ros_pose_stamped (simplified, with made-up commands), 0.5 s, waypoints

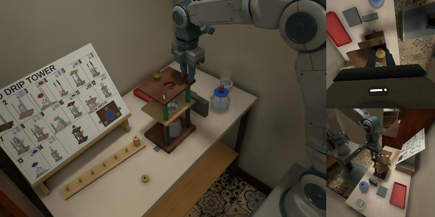R 570 -56 286, 0 0 -100, -99 12 0, 26. Camera 88 473 844, 54 -46 -70, -69 -72 -7
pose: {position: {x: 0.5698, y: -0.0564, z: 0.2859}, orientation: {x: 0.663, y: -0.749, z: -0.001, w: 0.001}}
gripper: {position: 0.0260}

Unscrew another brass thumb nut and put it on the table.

pose: {position: {x: 0.5690, y: -0.0577, z: 0.2859}, orientation: {x: 0.961, y: -0.276, z: 0.000, w: 0.001}}
gripper: {position: 0.0004}
